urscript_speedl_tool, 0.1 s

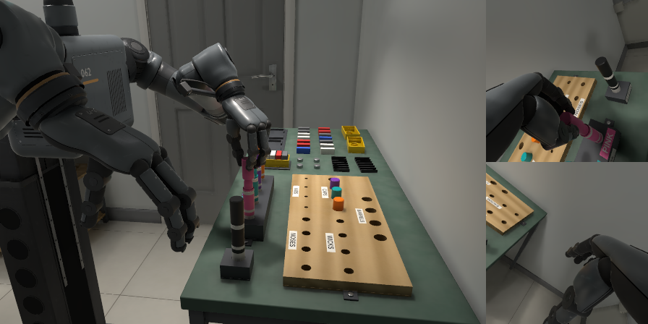R -123 200 363, 0 100 0, 99 0 -17, 96, tips 17 -13 122, 29 106 123, 6 107 125, -18 107 121. L 2 264 722, 2 100 -2, -68 3 73, 15, tips 17 -29 123, 25 -61 125, 6 -61 125, -14 -43 56. Base. Camera 412, -1 34 94, 100 3 0

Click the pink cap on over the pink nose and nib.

speedl(in_tool([0.000, 0.000, 0.000, 0.00, 0.00, 0.00]), a=5) # right
rq_move(0) # right
set_thumb([0.000, 0.000, 0.000]) # right
set_index([0.000, 0.000, 0.000]) # right
set_middle([0.000, 0.000, 0.000]) # right
set_ring([0.000, 0.000, 0.000]) # right
speedl(in_tool([-0.004, 0.003, 0.088, 0.00, 0.00, 0.00]), a=5) # left
rq_move(253) # left
set_thumb([0.000, 0.000, 0.000]) # left
set_index([0.000, 0.000, 0.000]) # left
set_middle([0.000, 0.000, 0.000]) # left
set_ring([0.000, 0.000, 0.000]) # left
set_base([0.000, 0.000, 0.00])
